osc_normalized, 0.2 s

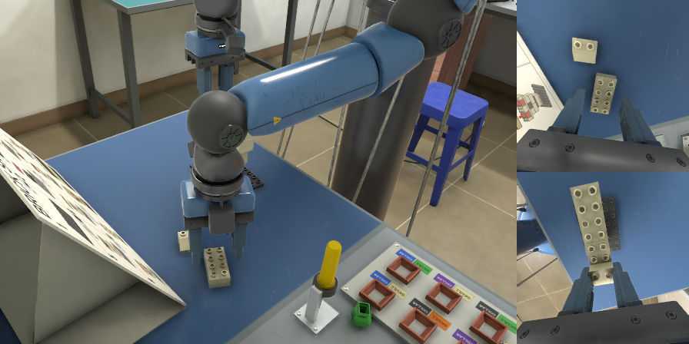R 310 -120 156, 1 0 -100, 99 -15 1, 31. L 487 103 46, 0 0 -100, -86 51 0, 52. Base. Camera 785 457 539, -58 -55 -59, -72 69 7

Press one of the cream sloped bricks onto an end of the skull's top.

[-0.001, 0.000, -0.013, 0.000, 0.000, 0.000, 0.99, 0.000, 0.000, 0.000, 0.000, 0.000, 0.000, -0.10, 0.000, 0.000, 0.000]
